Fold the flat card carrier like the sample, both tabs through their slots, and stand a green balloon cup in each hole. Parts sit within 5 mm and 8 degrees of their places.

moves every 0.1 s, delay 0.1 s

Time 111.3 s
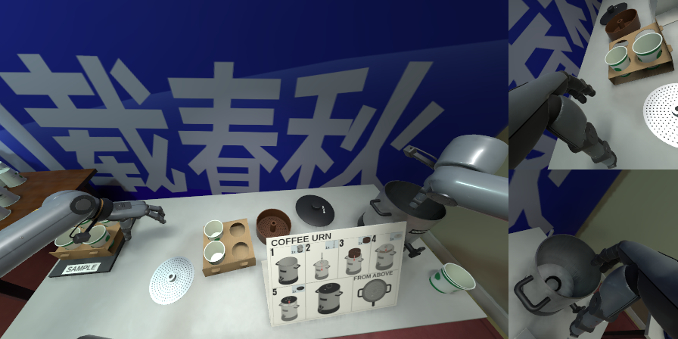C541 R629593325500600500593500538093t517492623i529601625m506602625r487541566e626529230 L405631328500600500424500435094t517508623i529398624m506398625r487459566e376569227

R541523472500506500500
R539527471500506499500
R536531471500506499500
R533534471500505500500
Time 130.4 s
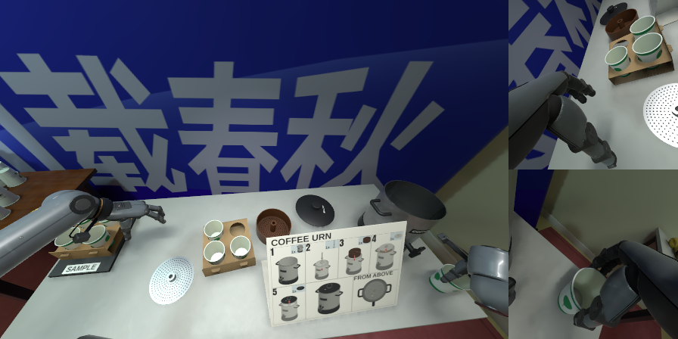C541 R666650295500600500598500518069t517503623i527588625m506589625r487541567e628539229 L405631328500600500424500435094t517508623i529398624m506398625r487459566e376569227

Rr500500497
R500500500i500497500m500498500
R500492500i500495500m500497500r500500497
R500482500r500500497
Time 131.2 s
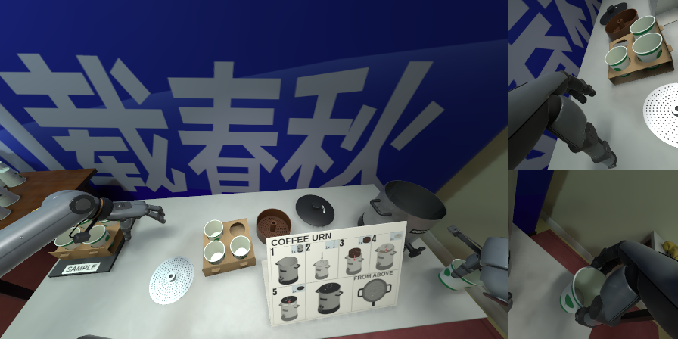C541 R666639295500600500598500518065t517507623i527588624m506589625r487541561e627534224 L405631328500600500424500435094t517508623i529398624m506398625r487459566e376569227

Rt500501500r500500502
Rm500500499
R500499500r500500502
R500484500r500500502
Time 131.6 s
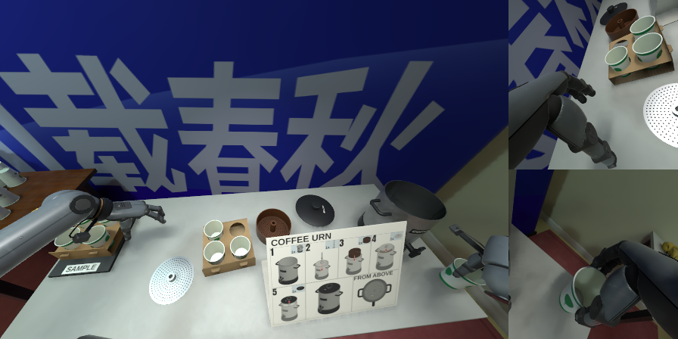C541 R666639295500600500598500518065t517507623i527589624m506589625r487541563e627533224 L405631328500600500424500435094t517508623i529398624m506398625r487459566e376569227

R501468501m500501500
R507460507
R515460515500499500500
R526469525500497500500r500500501
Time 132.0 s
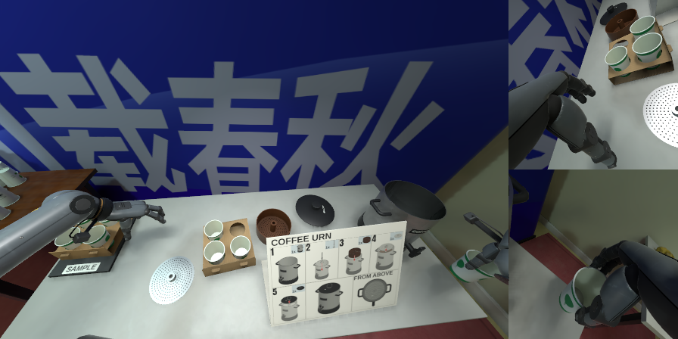C541 R668624297500600500598500519066t517507623i527589624m506590624r487541565e625529219 L405631328500600500424500435094t517508623i529398624m506398625r487459566e376569227

R535478534500496500500
R538483538500496500500
R538484538500496499500
R537484537500496499500
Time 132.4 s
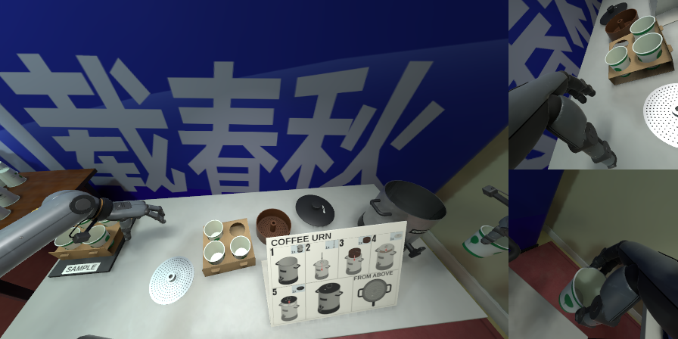C541 R683614311499600500597501524066t517507623i527589624m506590624r487541566e626531226 L405631328500600500424500435094t517508623i529398624m506398625r487459566e376569227

R537484537500496499500
R537484538500496498500e497514545
R534484540500495498500
R524481540500494498500
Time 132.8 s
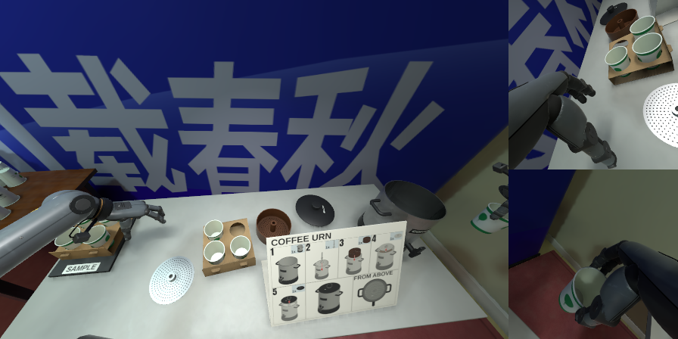C541 R699607328499600500595501531066t517507623i527589624m506590624r487541566e627538244 L405631328500600500424500435094t517508623i529398624m506398625r487459566e376569227

R513480538499494499500
R497477536500494499500
R478476534500493499500
R465476527500493499500
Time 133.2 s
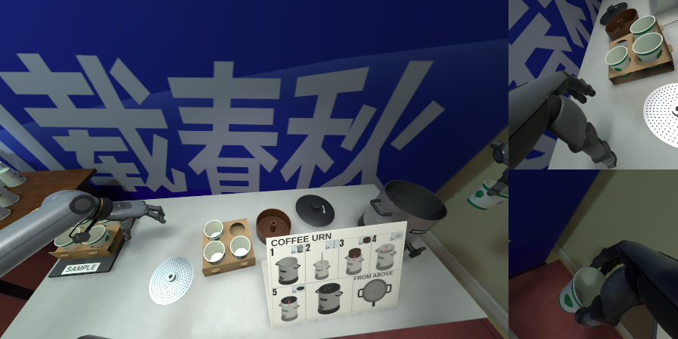C541 R701597344499600500592501540066t517507623i527589624m506590624r487541566e620545264 L405631327500600500424500435094t517508623i529398624m506398625r487459566e376569227

R456478520501493499500
R451482513501494499500
R449485509500494500500e506481480
R448486508500495501500
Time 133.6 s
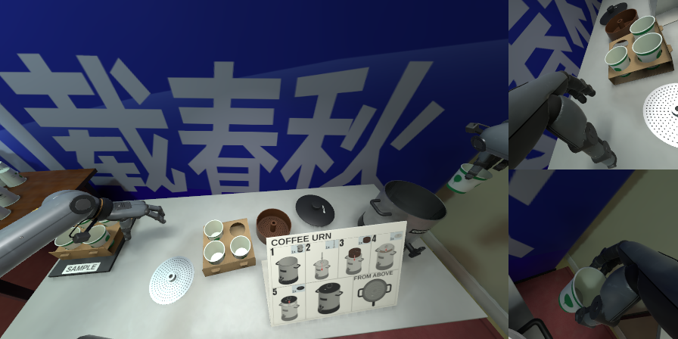C541 R681588353501600500587499549066t517507623i527589624m506590624r487541566e623538259 L405631328500600500424500435094t517508623i529398624m506398625r487459566e376569227

R446487506500495501500
R446488504500495501500
R446489503500496501500
R446489502499496500500
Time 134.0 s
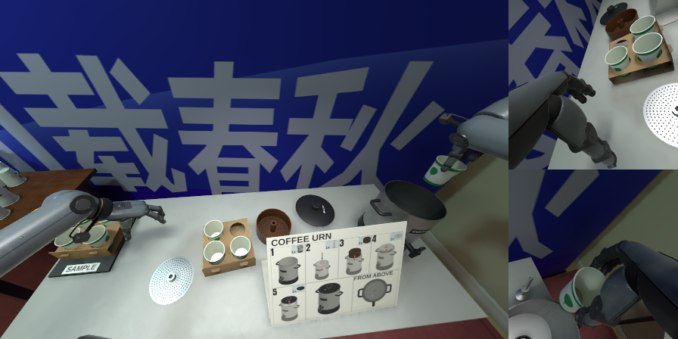C541 R658581355501600501583499556066t517507623i527589624m506590624r487541566e624532251 L405631328500600500424500435094t517508623i529398624m506398625r487459566e376569227

R446490502499496500500
R446490501500496501500e498491499
R445491500500496501500
R446491499500497501500
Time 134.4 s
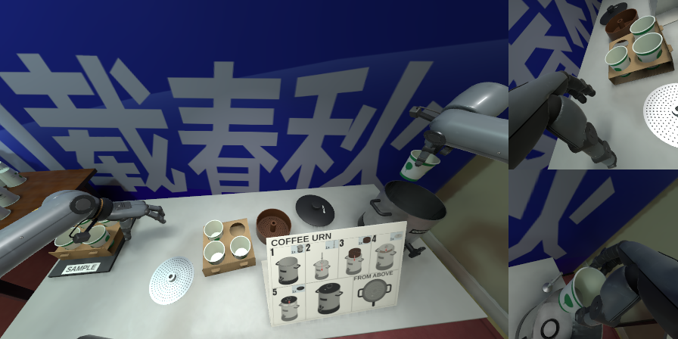C541 R634576356501600501580499561066t517507623i527589624m506590624r487541566e624530250 L405631328500600500424500435094t517508623i529398624m506398625r487459566e376569227

R446491499499497501500
R446491499499496501500
R445491499500496501500
R445492499500496500500e492493515
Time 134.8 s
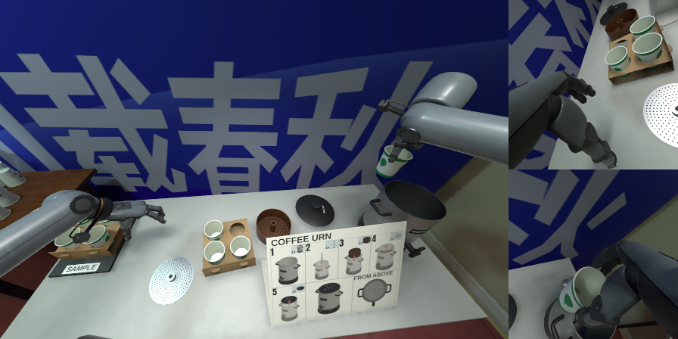C541 R610572355500600500576500565066t517507623i527589624m506590624r487541566e622528253 L405631328500600500424500435094t517508623i529398624m506398625r487459566e376569227

R445493498500496500500e490492518
R445493498500497501500e490495520
R446494498500497501500e488494522
R446495498499496500500
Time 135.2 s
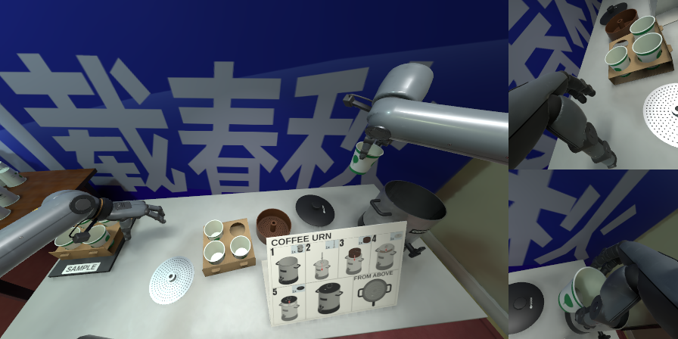C541 R586568355500600501573499569066t517507623i527589624m506590624r487541566e619526260 L405631328500600500424500435094t517508623i529398624m506398625r487459566e376569227

R445495498499496500500
R445496498500496500500
R445497497500497501500e478493525
R445498496500497501500e475492525
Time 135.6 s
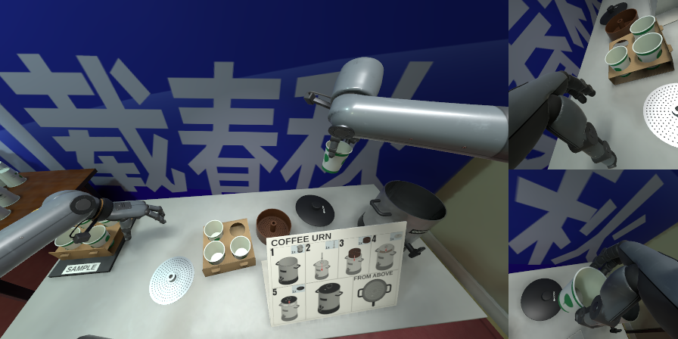C541 R561566354501600500569499573066t517507623i527589624m506590624r487541566e612524272 L405631328500600500424500435094t517508623i529398624m506398625r487459566e376569227

R445499496500496500500e472493526
R445501496500496500500e470495526
R445504496500497501500e468496525
R445506495500497501500
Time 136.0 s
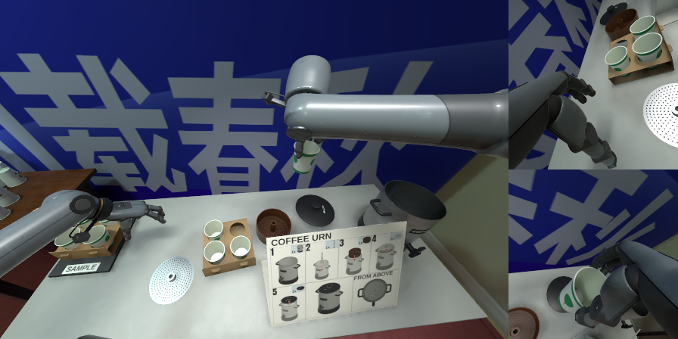C541 R537566352500600500565500576066t517507623i527589624m506590624r487541566e599521283 L405631328500600500424500435094t517508623i529398624m506398625r487459566e376569227

R446509494500497500500
R448514492500497500500
R450520491500497501500e464503517
R454527490500497501500
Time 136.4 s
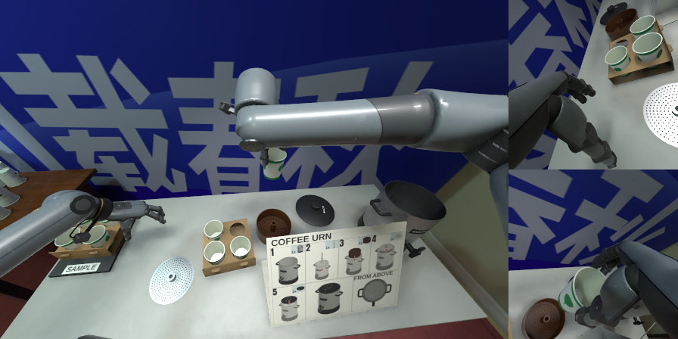C541 R513570349501600500561500579066t517507623i527589624m506590624r487541566e583522293 L405631328500600500424500435094t517508623i529398624m506398625r487459566e376569227

R460535488
R465541489
R469545490501499500500
R474548491e475519508
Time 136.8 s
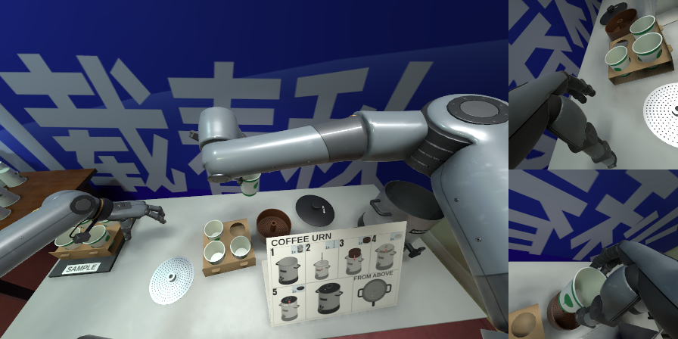C541 R496586345501600500560500580066t517507623i527589624m506590624r487541566e569528300 L405631328500600500424500435094t517508623i529398624m506398625r487459566e376569227

R478550492500498501500e479519506
R483552494e482522505
R488554496e484525504
R493555497e487525502
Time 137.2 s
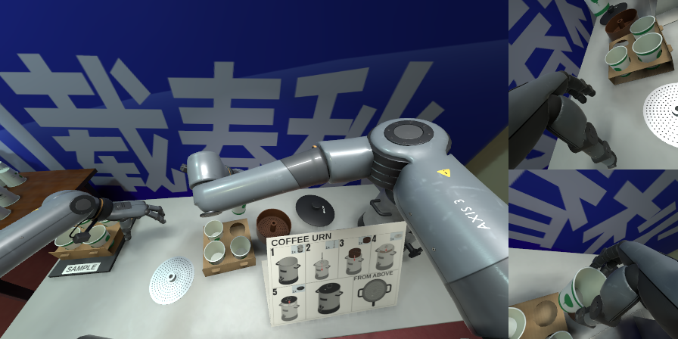C541 R487608342500600500558500581066t517507623i527589624m506590624r487541566e558537303 L405631328500600500424500435094t517508623i529398624m506398625r487459566e376569227

R496555498 Le500500500
R498551499
R499544499
R500531499
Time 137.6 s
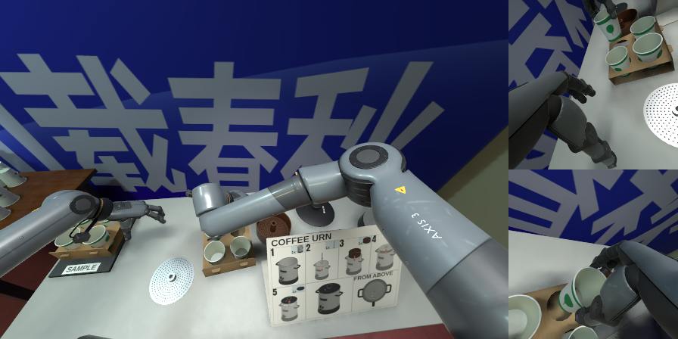C541 R485632342501600500559500581066t517507623i527589624m506590624r487541566e552549304 L405631327500600500424500435094t517508623i529398624m506398625r487459566e376569227

R501513500
R501503500
hold
hold
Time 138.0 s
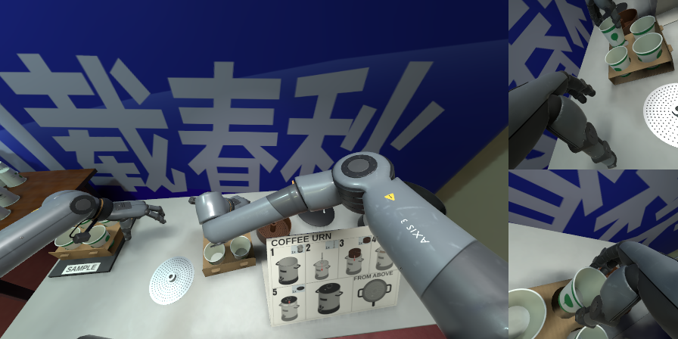C541 R485637342500600500559500581066t517507623i527589624m506590624r487541566e551553303 L405631328500600500424500435094t517508623i529398624m506398625r487459566e376569227

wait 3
R500500500
hold
hold
R500503500
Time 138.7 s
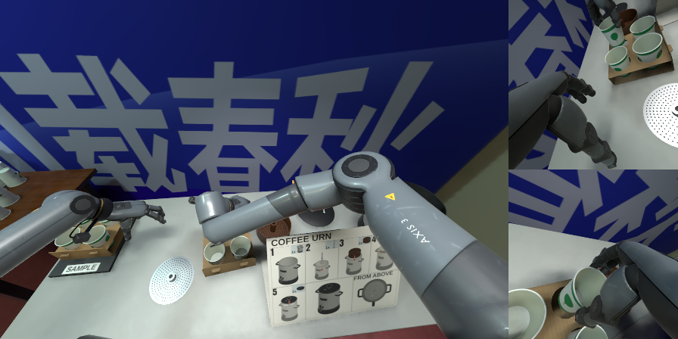C541 R485636342500600500559500581066t517507623i527589624m506590624r487541566e551553303 L405631328500600500424500435094t517508623i529398624m506398625r487459566e376569227

R499511500499500499500
R497520499499500498500
R497526498499500498500
R498527499
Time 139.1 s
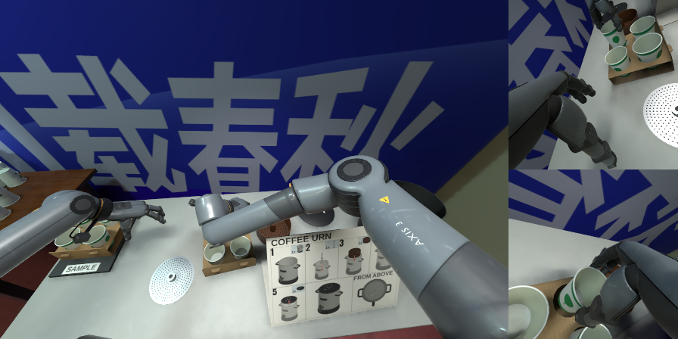C541 R484641342502600499559500581066t517507623i527589624m506590624r487541566e548556303 L405631328500600500424500435094t517508623i529398624m506398625r487459566e376569227

R500523500
R500517500t500501500i500499500
R501510500t500501500i500499500
Rt500499500i500501500
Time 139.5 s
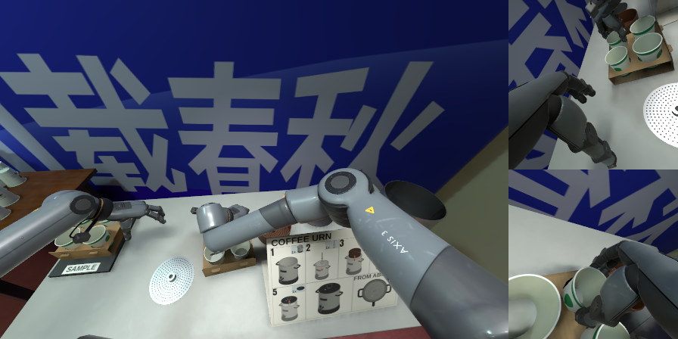C541 R484651341503600498559500581066t517507623i527589624m506590624r487541566e546562301 L405631328500600500424500435094t517508623i529398624m506398625r487459566e376569227

Rt500498500i500502500m500502500
Rt500497500i500503500m500503500
Rt500497500i500503500m500504500
Rt500493500i500505500m500506500
Rt500489500i501507500m500510500r500500501
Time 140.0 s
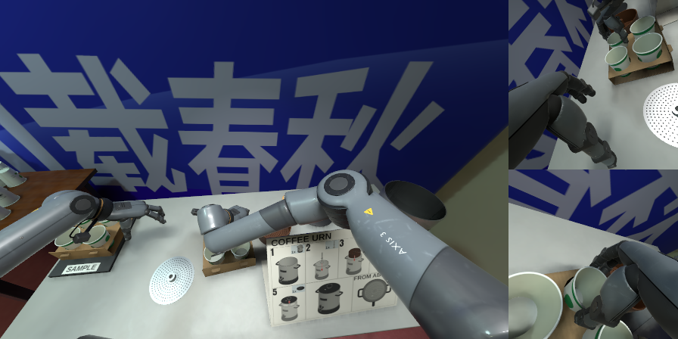C541 R484651341503600498559500581072t517504623i528592624m506593624r487541566e546563301 L405631328500600500424500435094t517508623i529398624m506398625r487459566e376569227

Ri501506500m500507500
Ri500505500m500502500
Rm500499500
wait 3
R500484500
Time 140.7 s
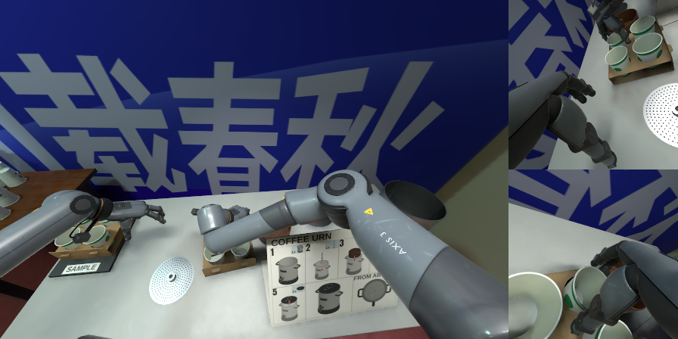C541 R484651341503600498559500581090t517494623i528600624m506600625r487541567e546563301 L405631328500600500424500435094t517508623i529398624m506398625r487459566e376569227

R501467500t500499500m500501500e510476505
R508457501e516470506
R517455502t500498500i500502500m500502500e526467504
R531461504500500501500t500498500m500503500
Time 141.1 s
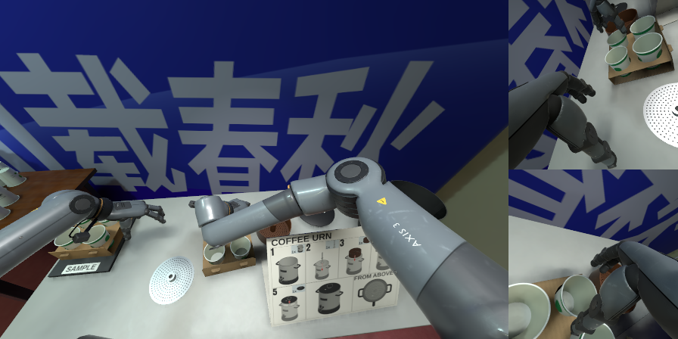C541 R486638341502600499559500581091t516493623i528600624m506600625r487541567e550554303 L405631328500600500424500435094t517508623i529398624m506398625r487459566e376569227

R543469505m500502500
R548474506500500501500t501497499i500502500m500504500
R547474506t501498500m500502500e545476490
R542477505500500500500t500496499i500503499m500504500e538478488
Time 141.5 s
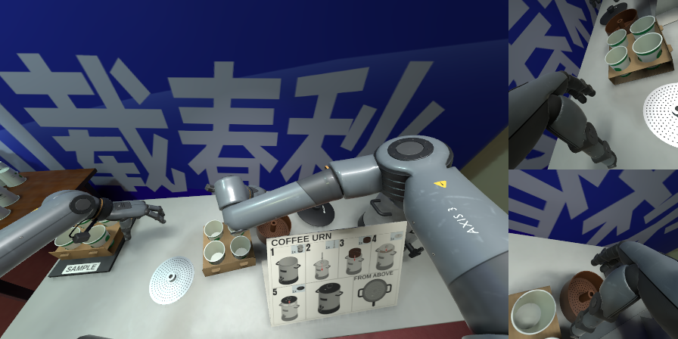C541 R502623343501600500558500581096t517491623i529603624m506603625r487541567e569544302 L405631328500600500424500435094t517508623i529398624m506398625r487459566e376569227

R534482504500500500500i500502499e531484488
R519490503e518490492
hold
hold
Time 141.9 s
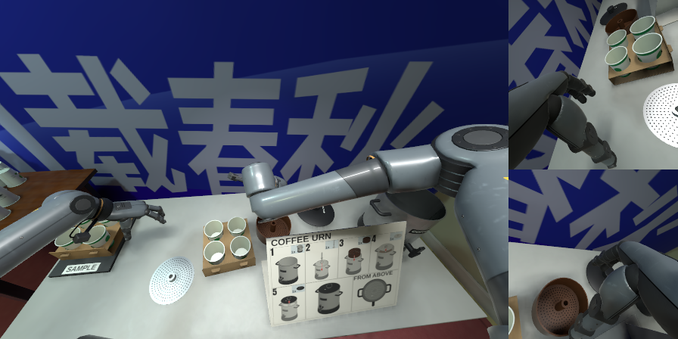C541 R516615345500600500558500581096t517487622i529602625m506607625r487541567e582537298 L405631328500600500424500435094t517508623i529398624m506398625r487459566e376569227

R499501500
hold
hold
hold
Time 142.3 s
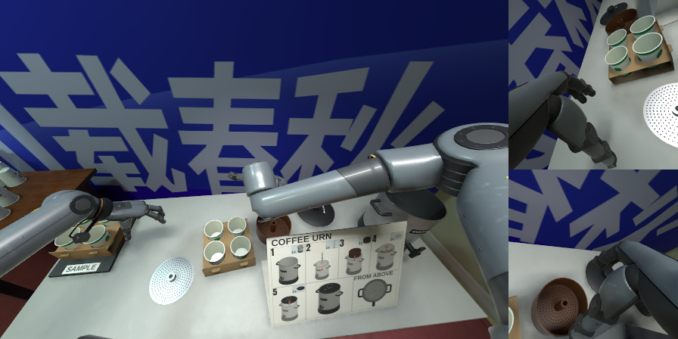C541 R517615345500600500558500581096t517487622i529602625m506607625r487541567e583537298 L405631328500600500424500435094t517508623i529398624m506398625r487459566e376569227

hold
hold
hold
hold
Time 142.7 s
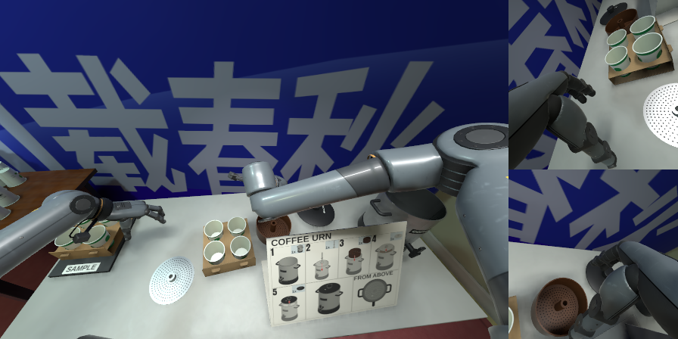C541 R516615345500600500558500581096t517487622i529602625m506607625r487541567e583537298 L405631328500600500424500435094t517508623i529398624m506398625r487459566e376569227

hold
hold
hold
hold
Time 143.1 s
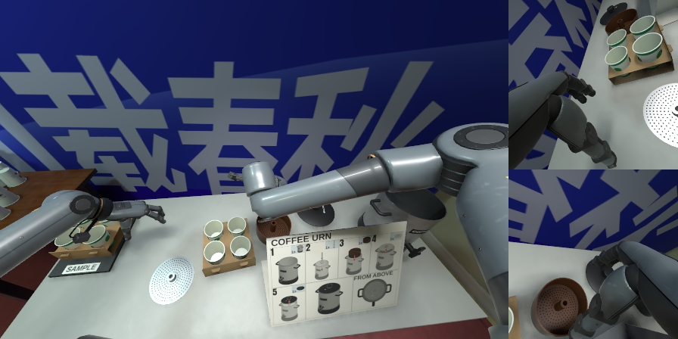C541 R516615345500600500558500581096t517487622i529602625m506607625r487541567e582537298 L405631328500600500424500435094t517508623i529398624m506398625r487459566e376569227

done
